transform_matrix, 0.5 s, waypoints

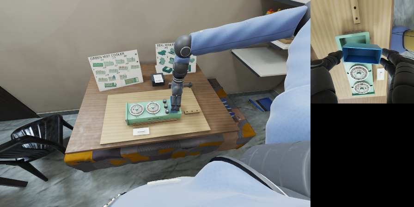R 585 -305 985, 0 0 -100, -93 36 0, 104, tips 0 -65 177, 15 62 178, -15 62 178. Base. Head -18 50. Camera 129 -31 1581, 61 -19 -77, -30 -95 0
matrix: -0.357 -0.934 -0.002 0.585 -0.934 0.357 0.004 -0.305 -0.003 0.003 -1.000 0.985; gripper: 0.104; thumb: 0.000 -0.065 0.177; index: 0.015 0.062 0.178; middle: -0.015 0.062 0.178
base: 0.000 0.000 0.000
head: -0.307 0.867

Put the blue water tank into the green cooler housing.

matrix: -0.179 -0.984 0.000 0.615 -0.984 0.179 -0.003 -0.335 0.003 0.000 -1.000 0.961; gripper: 0.089; thumb: 0.000 -0.045 0.177; index: 0.015 0.046 0.178; middle: -0.015 0.045 0.178
head: -0.309 0.867
